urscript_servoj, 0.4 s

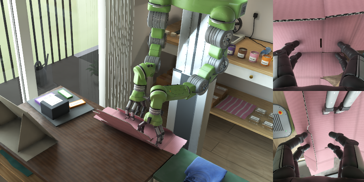R joints -23 -21 59 76 40 -121 65, 479 -33 946, 26 8 -96, 97 -3 26, 56, tips 19 -36 147, 18 35 147, -18 35 147, -18 -34 146. L joints -12 -9 53 61 37 -117 -38, 533 109 900, 18 0 -98, -1 100 -1, 101, tips 18 58 147, 18 -59 147, -18 -58 147, -18 58 147. Torso joints 780. Base. Camera 1646 826 1968, -69 -51 -51, -62 79 5
servoj([-0.4058, -0.3683, 1.0241, 1.3262, 0.6991, -2.1147, 1.1401]) # right
rq_move(142) # right
set_thumb([0.019, -0.036, 0.147]) # right
set_index([0.018, 0.035, 0.147]) # right
set_middle([-0.018, 0.035, 0.147]) # right
set_ring([-0.018, -0.034, 0.146]) # right
servoj([-0.2111, -0.1644, 0.9266, 1.0677, 0.6462, -2.0334, -0.6718]) # left
rq_move(51) # left
set_thumb([0.018, 0.058, 0.147]) # left
set_index([0.018, -0.059, 0.147]) # left
set_middle([-0.018, -0.058, 0.147]) # left
set_ring([-0.018, 0.058, 0.147]) # left
set_torso([0.780])
set_base([0.000, 0.000, 0.0000])

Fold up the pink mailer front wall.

servoj([-0.5431, -0.6237, 1.0112, 1.6052, 0.5075, -1.9860, 1.1816]) # right
rq_move(144) # right
set_thumb([0.018, -0.036, 0.146]) # right
set_index([0.018, 0.036, 0.147]) # right
set_ring([-0.018, -0.031, 0.147]) # right
servoj([-0.2105, -0.1664, 0.8936, 1.0718, 0.6218, -1.9889, -0.7136]) # left
rq_move(81) # left
set_thumb([0.018, 0.056, 0.148]) # left
set_index([0.018, -0.056, 0.148]) # left
set_torso([0.779])
